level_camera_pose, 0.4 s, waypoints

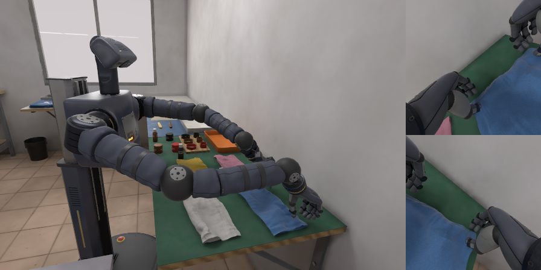R 341 480 602, -1 100 5, 94 -1 34, 21, tips 15 29 124, 21 65 126, 4 65 125, -12 66 122, -28 68 109. L 277 481 776, 1 100 -4, -98 1 -18, 21, tips 15 -29 124, 21 -65 125, 4 -65 125, -12 -66 122, -28 -68 109. Base. Camera 522, 1 33 95, 100 -3 0
R585620400499600505594499534021t500500500i500500500m500500500r500500500l500500500 L569620444501600496402501482021t500500500i500500500m500500500r500500500l500500500 B500500500

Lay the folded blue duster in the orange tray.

R587627401496600504593502537021i500500499r500501500 L569626444499600495402498479022m500499500
